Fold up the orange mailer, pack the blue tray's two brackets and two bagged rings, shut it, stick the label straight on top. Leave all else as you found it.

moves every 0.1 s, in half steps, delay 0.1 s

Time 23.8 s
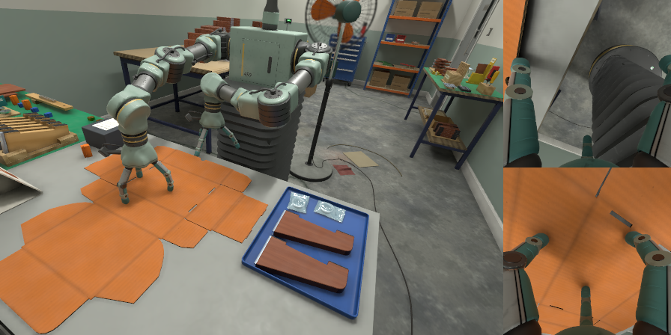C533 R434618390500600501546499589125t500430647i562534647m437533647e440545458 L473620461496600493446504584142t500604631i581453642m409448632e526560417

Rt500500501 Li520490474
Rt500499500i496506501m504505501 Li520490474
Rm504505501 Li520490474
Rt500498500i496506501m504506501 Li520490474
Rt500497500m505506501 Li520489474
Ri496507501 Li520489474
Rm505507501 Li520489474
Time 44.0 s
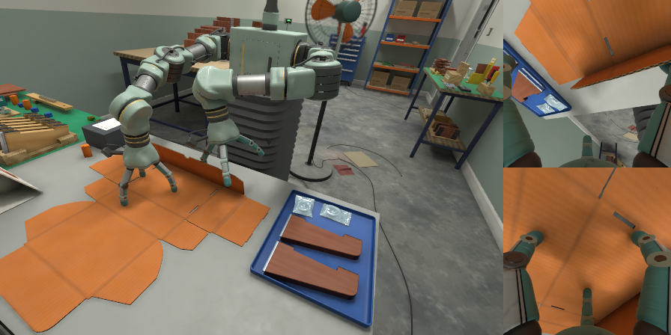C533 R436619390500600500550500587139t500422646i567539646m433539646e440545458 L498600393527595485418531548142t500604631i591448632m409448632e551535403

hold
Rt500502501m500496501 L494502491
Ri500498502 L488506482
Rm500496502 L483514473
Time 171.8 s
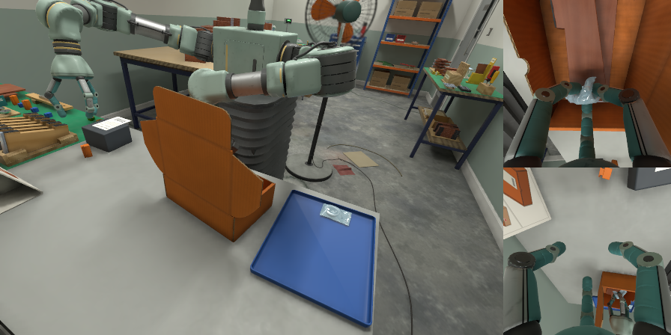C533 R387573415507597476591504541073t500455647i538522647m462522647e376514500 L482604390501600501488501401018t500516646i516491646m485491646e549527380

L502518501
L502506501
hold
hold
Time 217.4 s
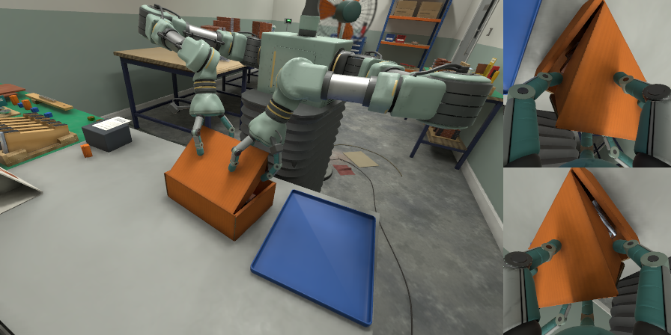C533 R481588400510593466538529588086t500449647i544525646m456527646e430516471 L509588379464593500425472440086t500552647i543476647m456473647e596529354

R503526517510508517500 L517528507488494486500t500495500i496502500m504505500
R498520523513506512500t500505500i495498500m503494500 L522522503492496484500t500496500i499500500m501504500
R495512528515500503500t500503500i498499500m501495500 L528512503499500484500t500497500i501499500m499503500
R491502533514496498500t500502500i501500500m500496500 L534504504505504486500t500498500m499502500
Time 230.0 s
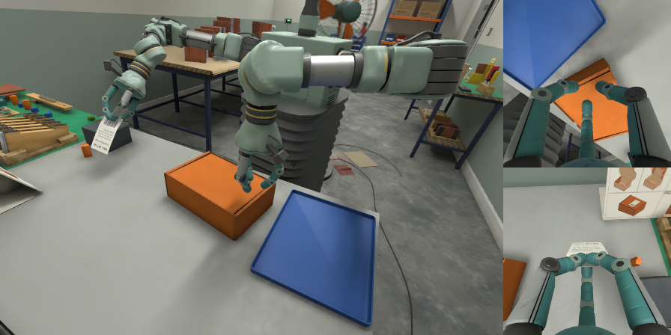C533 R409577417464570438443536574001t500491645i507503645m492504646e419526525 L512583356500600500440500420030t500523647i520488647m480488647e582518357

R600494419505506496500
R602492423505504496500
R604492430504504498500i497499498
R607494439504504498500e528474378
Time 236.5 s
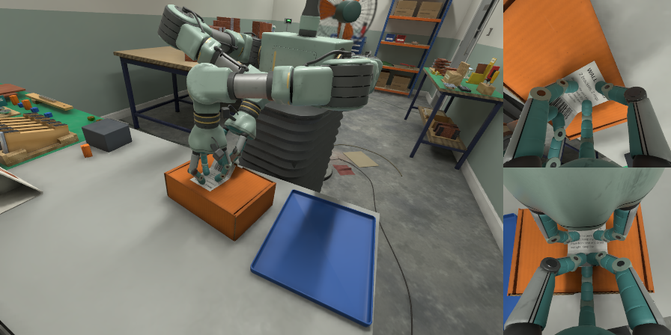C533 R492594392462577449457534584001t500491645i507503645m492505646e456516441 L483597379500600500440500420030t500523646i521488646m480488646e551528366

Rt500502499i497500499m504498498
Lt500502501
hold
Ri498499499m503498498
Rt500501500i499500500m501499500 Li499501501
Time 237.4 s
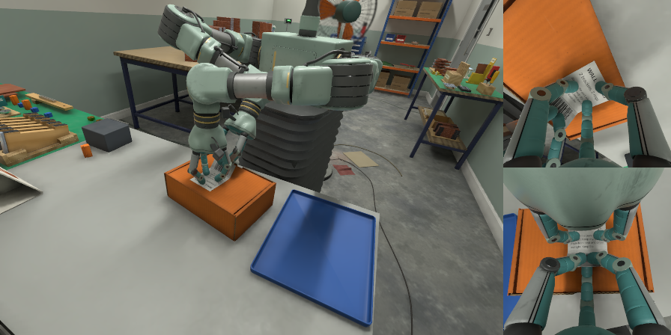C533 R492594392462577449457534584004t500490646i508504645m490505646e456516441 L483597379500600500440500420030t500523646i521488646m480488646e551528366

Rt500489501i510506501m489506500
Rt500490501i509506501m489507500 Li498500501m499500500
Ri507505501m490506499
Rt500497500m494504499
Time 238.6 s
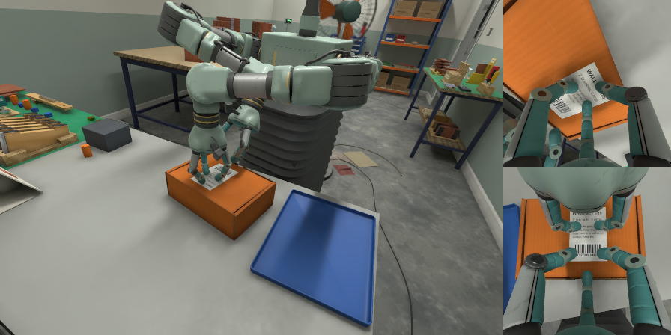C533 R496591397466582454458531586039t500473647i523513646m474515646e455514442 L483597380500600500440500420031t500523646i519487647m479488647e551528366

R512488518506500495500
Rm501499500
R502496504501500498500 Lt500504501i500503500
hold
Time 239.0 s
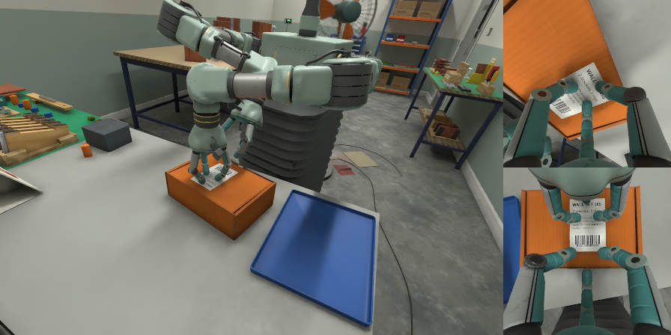C533 R498589400469585457459529587039t500473647i524514646m476514646e454513443 L483597380500600500440500420030t500523647i520487647m480488646e551528366

hold
Li500504500
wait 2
Li501503501
R498500499
Li502502501
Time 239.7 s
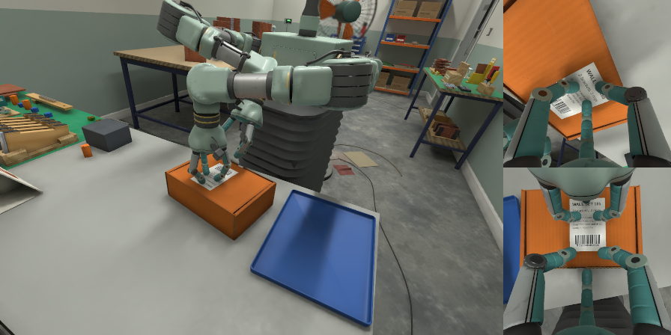C533 R498589400469585458460528587039t500473647i524514646m476514647e454513443 L483597380500600500440500420029t500523646i519489646m480488646e551528366

Lt500505502
R499498502
Li502500501
Li502499501m499501500
R494496505501500498500
R483494513 Li503498501
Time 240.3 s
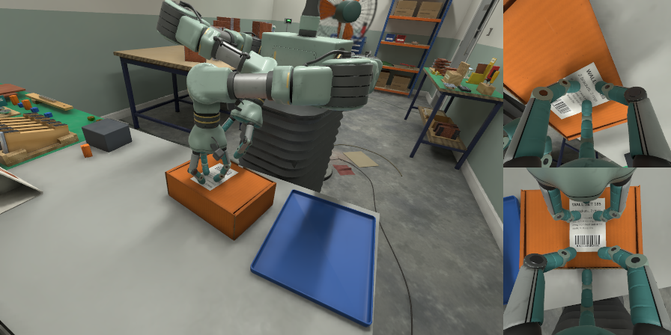C533 R498589400469585458460528587039t500473647i524514646m476514647e454513443 L483597379500600500440500420029t500523646i519491646m480488646e551528366

R463488528504500498500t500499500m500501500
R437484543507498497500 Li503497502
R416478556508498496500t500499500i501501500m499501500 Lt500506503
R403476566509498494500 Li503497502m499500501
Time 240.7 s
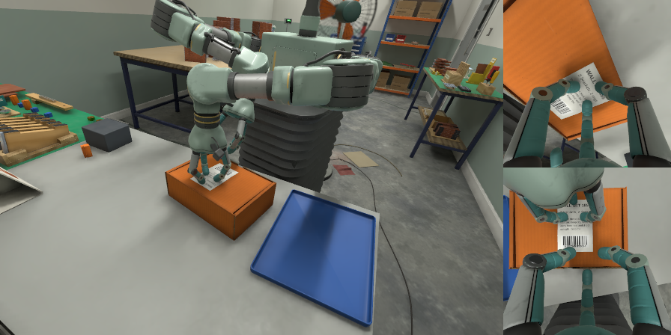C533 R491588405470587460460526588040t500472647i524514646m476514647e448512448 L483597379499600500440499420029t500522646i519490646m480489646e551528366

R398474570510500493500t500499500i502501500m498500500 L503502507501502498500t500507502i503496502
R398474570512500494500m499500500 L506488512501504498500m500500501
R402474568511500495500t500499500m499501500 L517480524t500511502i507494502m497498500
R406474566511498495500t500499500 L531480539i505496500
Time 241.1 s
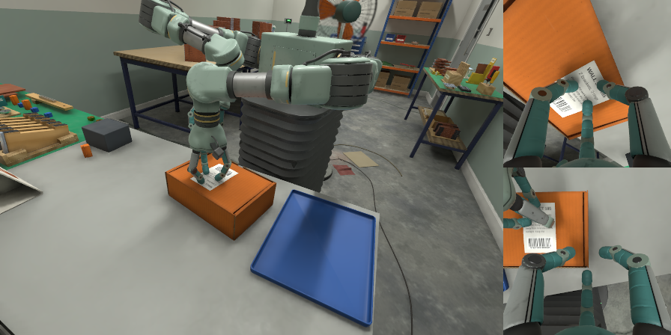C533 R473584417474590466460523589043t500471647i525515647m475514647e432510470 L483597381500600500439500421035t500528648i522487648m479489647e551528366

R422478557508498496500 L542488552t500501499i503499499m497497499
R443482543507500497500 L543500553t500497498i500501499m498498500
R467488526 L534512539t500496498
R485494511 L519524518
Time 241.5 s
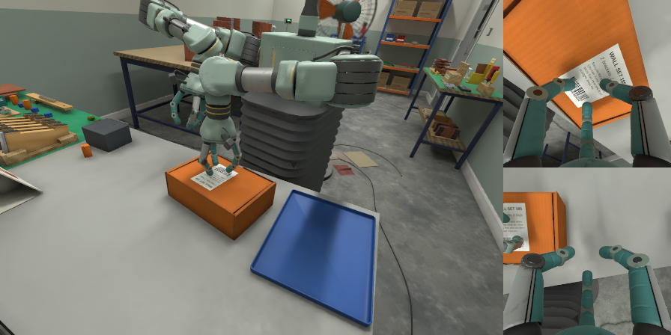C533 R459580427477592470460519590044t500470647i526515647m474515647e424510491 L489595389500600500439500421042t500530647i525486647m476486647e554526364

L508526506t500499500
R500498500500500500500
R503498500 L503510502
hold
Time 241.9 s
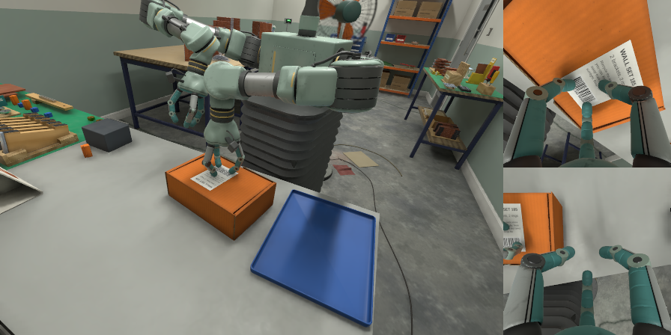C533 R458580428477593470460519590044t500470647i526515647m474515647e424510494 L490598390500600499439499421041t500528646i525486647m476486647e555528364

L504496501i499500500
L506472499m499500500
L519452487
L540438467
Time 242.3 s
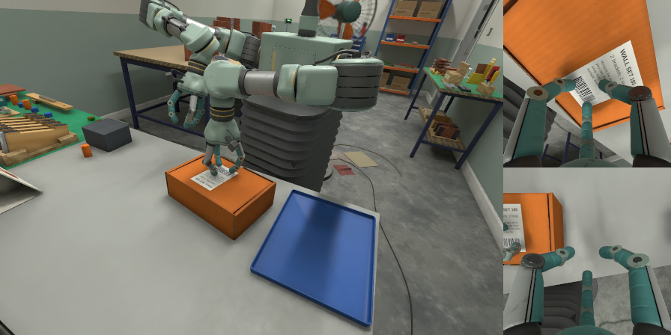C533 R458580427477593470460519590044t500470647i526515647m474515647e424510494 L491596390500600500439500421041t500528647i524486647m476486647e555528364

L564444448t500501500i501500500m499499500
L580450432
L586456424t500501500
L589458421
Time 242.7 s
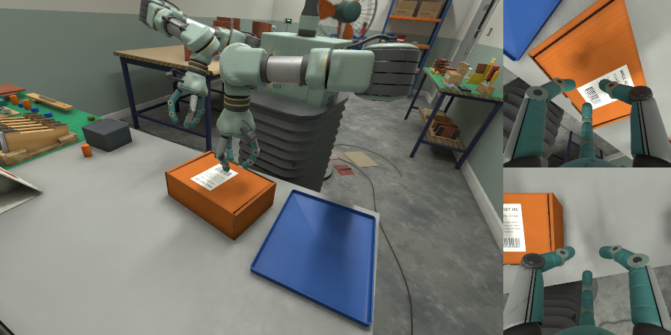C533 R458580428477593470460519590044t500470647i526515647m474515647e424510494 L501586381500600500439500421042t500529647i525486647m475485647e566521360

L586458424
L584458427
L573464439t500501500i501499500m499500500
L554472455
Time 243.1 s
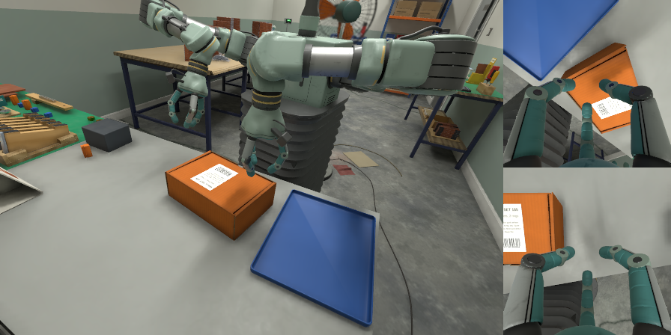C533 R458580427477593470460519590044t500470647i526515647m474515647e424510494 L516579367500600500439500421043t500529647i525486647m474485647e584516357

L533484474
L514490488
hold
hold
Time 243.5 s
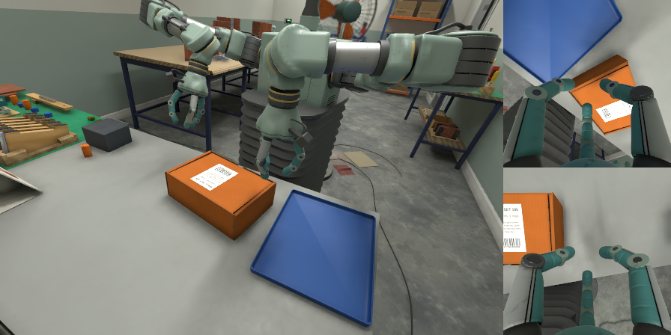C533 R458580427477593470460519590044t500470647i526515647m474515647e424510494 L522577362500600500439500421045t500530647i526485647m474485647e592514357

hold
hold
hold
R503496502
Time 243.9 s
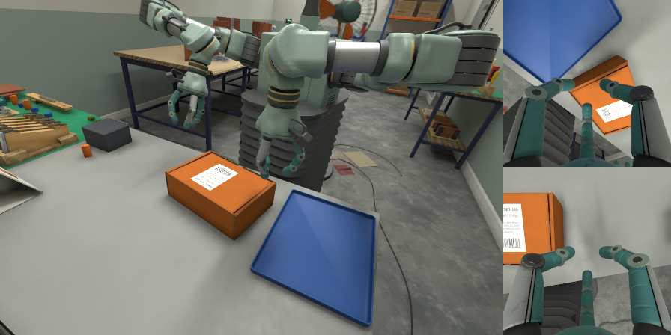C533 R458580427477593470460519590044t500470647i526515647m474515647e424510494 L522577362500600500439500421045t500530647i526485647m474485647e592514357

hold
hold
hold
hold
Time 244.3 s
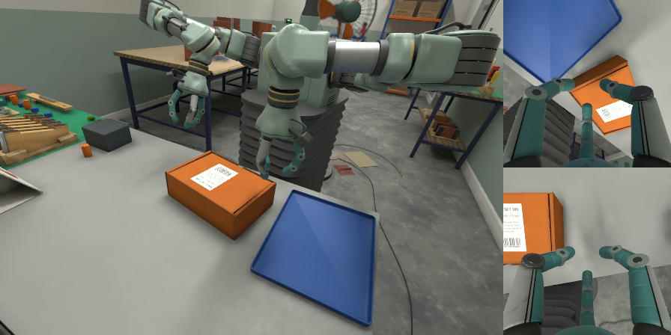C533 R458580427477593470460519590044t500470647i526515647m474515647e424510494 L522577362500600500439500421045t500530647i526485647m474485647e592514357

hold
hold
hold
hold
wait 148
done
